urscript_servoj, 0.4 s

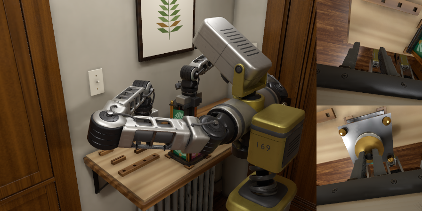R joints 121 20 -102 117 -64 77 -85, 310 -22 191, 0 0 -100, -6 -100 0, 15. L joints 121 64 -105 130 -72 91 -118, 320 230 186, 0 0 -100, -5 -100 0, 40. Torso joints 418. Base. Camera -369 841 702, 66 -66 -37, -71 -70 -2
servoj([2.1099, 0.3447, -1.7739, 2.0403, -1.1128, 1.3501, -1.4921]) # right
rq_move(220) # right
servoj([2.1067, 1.1215, -1.8346, 2.2775, -1.2593, 1.5942, -2.0675]) # left
rq_move(162) # left
set_torso([0.418])
set_base([0.000, 0.000, 0.0000])

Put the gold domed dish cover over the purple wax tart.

servoj([2.0920, 0.3396, -1.7890, 2.0455, -1.1383, 1.3338, -1.4843]) # right
rq_move(232) # right
set_base([0.000, 0.000, 0.0001])
